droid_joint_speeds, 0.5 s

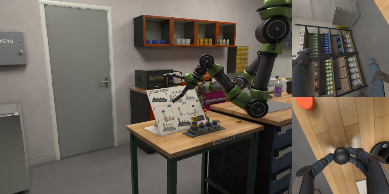R joints 15 29 56 -17 -47 -153, 671 -408 41, 0 0 -100, -82 57 0, 29, tips 0 -22 144, 12 24 146, -12 24 146. L joints 24 2 138 1 -110 0, 528 411 368, 87 36 -34, -31 -14 -94, 126, tips 0 75 145, 12 -74 147, -12 -74 147. Torso joints 814. Base. Camera -13 1423 537, 56 -81 -19, -82 -57 -2

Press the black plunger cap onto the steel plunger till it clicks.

[-0.18, -0.30, 0.93, -0.14, -0.71, 0.18, 0.89, 0.000, 0.000, 0.000, 0.000, 0.000, 0.000, 0.000, 0.000, 0.000, 0.00, 0.00, 0.00, 0.00, 0.00, 0.00, 0.00, 0.000, 0.000, 0.000, 0.000, 0.000, 0.000, 0.000, 0.000, 0.000, 0.000, 0.000, 0.000, 0.000]
